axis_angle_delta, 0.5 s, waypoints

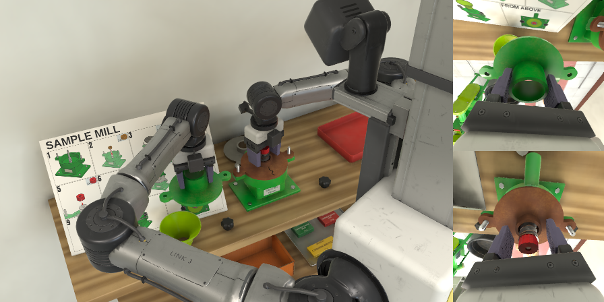R 528 -182 129, -1 0 -100, -7 -100 0, 60. L 532 55 204, 0 0 -100, -48 -88 0, 57. Base. Camera -194 603 1026, 57 -52 -64, -70 -72 -5

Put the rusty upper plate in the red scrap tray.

right position: 0.0 0.0 -1.2; rotation: 0.18 -0.98 -0.04 0.1
left position: 0.0 0.4 0.1; rotation: 0.90 0.40 0.20 0.1; gripper: 4.7
base: 0.0 0.0 0.0
